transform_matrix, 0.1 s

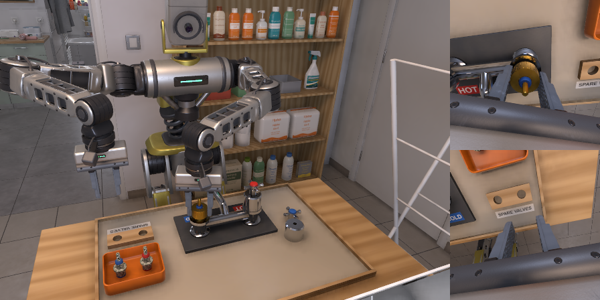R 427 -301 995, 0 0 -100, -1 -100 0, 36. L 490 -87 928, 0 0 -100, -36 -93 0, 40. Base. Camera 1138 -274 1437, -84 33 -44, 35 94 2
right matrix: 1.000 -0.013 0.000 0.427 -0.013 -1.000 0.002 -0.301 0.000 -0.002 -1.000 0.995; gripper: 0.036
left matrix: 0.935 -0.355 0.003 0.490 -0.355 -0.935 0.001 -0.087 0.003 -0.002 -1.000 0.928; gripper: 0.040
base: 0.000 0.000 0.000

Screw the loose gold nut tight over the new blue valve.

left matrix: 0.938 -0.347 0.003 0.490 -0.347 -0.938 0.001 -0.087 0.003 -0.002 -1.000 0.928; gripper: 0.052
